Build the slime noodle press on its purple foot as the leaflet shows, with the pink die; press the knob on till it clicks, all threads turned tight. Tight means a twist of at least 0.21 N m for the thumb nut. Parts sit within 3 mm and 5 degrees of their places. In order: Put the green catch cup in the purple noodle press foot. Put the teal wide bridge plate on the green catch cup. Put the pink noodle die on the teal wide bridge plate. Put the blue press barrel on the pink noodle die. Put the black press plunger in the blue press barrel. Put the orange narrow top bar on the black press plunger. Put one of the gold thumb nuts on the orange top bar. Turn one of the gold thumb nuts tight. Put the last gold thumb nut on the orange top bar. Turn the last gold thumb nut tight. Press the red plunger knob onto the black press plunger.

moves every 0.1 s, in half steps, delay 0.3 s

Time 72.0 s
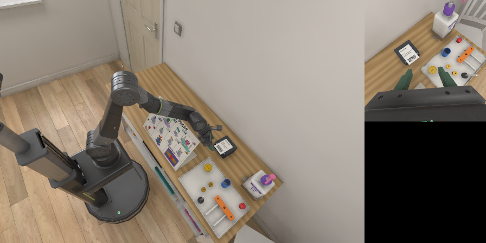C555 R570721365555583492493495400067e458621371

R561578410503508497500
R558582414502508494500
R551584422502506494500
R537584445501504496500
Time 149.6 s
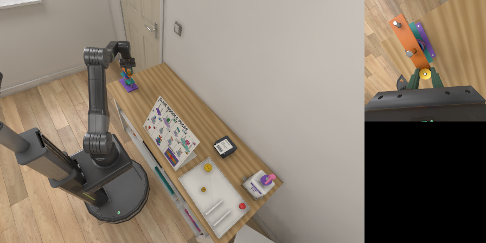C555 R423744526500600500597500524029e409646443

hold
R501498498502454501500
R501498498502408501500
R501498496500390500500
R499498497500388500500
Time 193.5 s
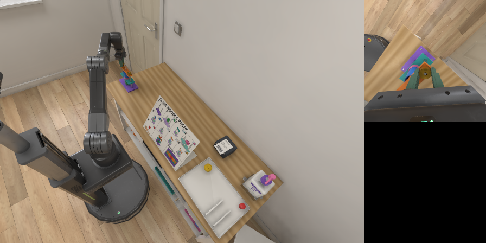C555 R405744550501600500531500595029e399671458

R497498495500604500510
R497498497500564500509
R499498497500522500500
hold
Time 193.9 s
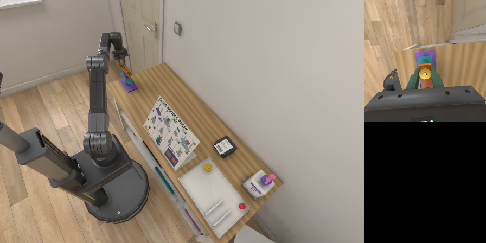C555 R405744550500600500591500542029e399670458

hold
R499498496
hold
hold
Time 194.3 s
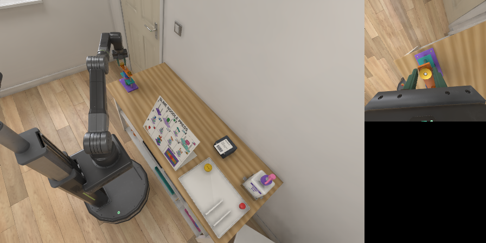C555 R405744550500600500595500532038e399671458

hold
R501498498500454500500
R501498498500406500500
R499498497500390500500
R499496496500388500500
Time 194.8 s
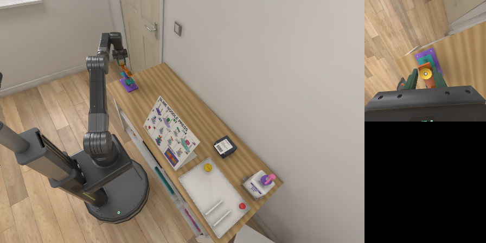C555 R405744550500600500595500533038e399670458

R499496496500388500500
R501498498500388500500
R501498498500388500500
R499498497500390500500
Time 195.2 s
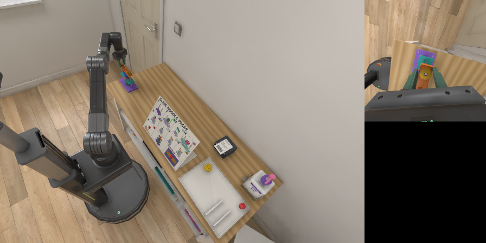C555 R405744550500600500536500593038e399671458

R499496496500390500500
R499498496500388500500
R501498498500388500500
R501498498500388500500
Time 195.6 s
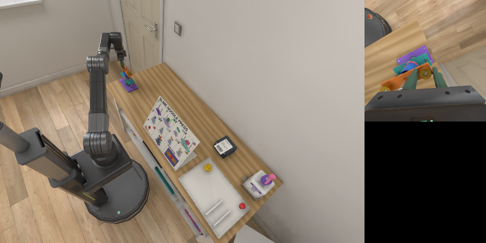C555 R405744550500600500464500593038e399671459

R499498496500388500500
R499498496500388500500
R499498497500390500500
R499498497500390500500
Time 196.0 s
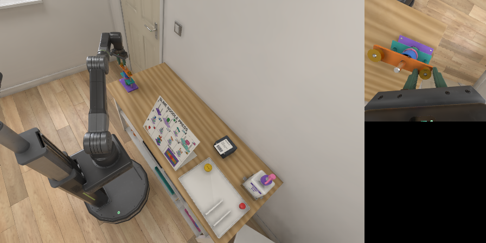C555 R405744550500600500406500534038e399671459

R499496497502388501500
R501496496502388501500
R501498496500388500500
R499498497500388500500
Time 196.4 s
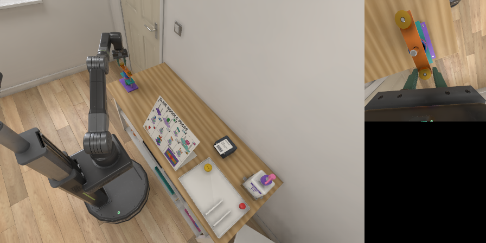C555 R405744550500600499412500453038e399671459

R499498497501388498500
R499498497503390499500
R499498497500390500500
R501498496500388500500
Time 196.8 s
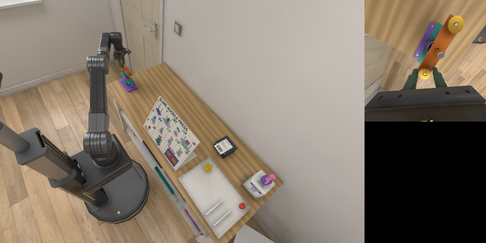C555 R405744550500600500477499403038e399671459

R501498496500388500500
R501496498502396501483
R499498497502436501500
R499498496500478500500
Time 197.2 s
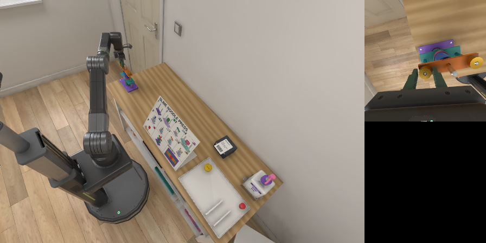C555 R405744550500600500558500418038e399671459

hold
hold
hold
R499498496500546500500
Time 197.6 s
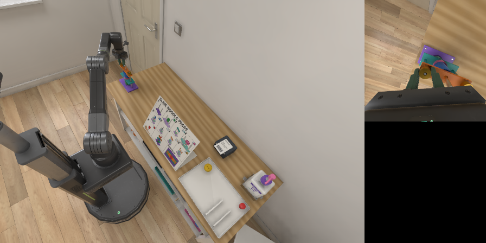C555 R405744550500600500590500456029e399671458

R499498496500594500500
R499498496500612500500
R499498496500612500500
R501498496500612500500
R501498496500614500500
